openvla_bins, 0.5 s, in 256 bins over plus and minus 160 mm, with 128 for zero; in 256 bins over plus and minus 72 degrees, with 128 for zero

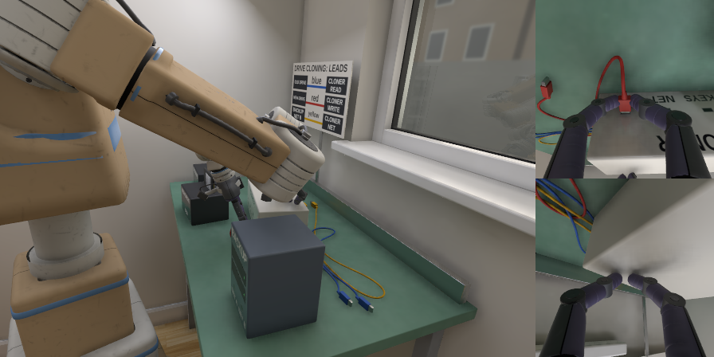R 71 59 850, 33 59 74, -82 -22 53, 6, tips 0 -11 145, 0 12 146. L -63 124 852, 34 86 37, -18 -33 93, 9, tips 0 13 145, 0 -13 146. Base. Camera 446, 4 -94 -33

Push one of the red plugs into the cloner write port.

128 131 128 128 128 128 1 128 125 129 128 124 128 130 128 129 128 128 128 0 128 128 128 128 128 128 128 128 128
